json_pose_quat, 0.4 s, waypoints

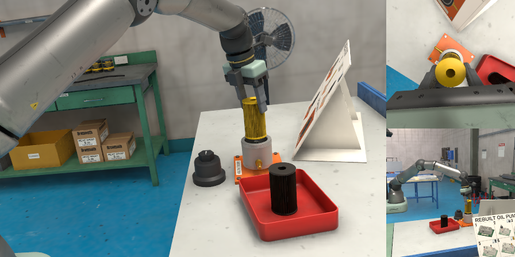R 615 -426 1033, 13 -16 -98, -75 -66 0, 55. Base. Camera -326 -389 1315, 94 13 -33, 9 -99 -13
{"arm": {"position": [0.615, -0.426, 1.033], "rotation": [0.045, 0.905, -0.412, 0.093], "gripper": 0.055}, "base": [0.000, 0.000, 0.000]}

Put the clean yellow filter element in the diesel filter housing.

{"arm": {"position": [0.614, -0.426, 1.016], "rotation": [0.046, 0.905, -0.412, 0.093], "gripper": 0.045}}
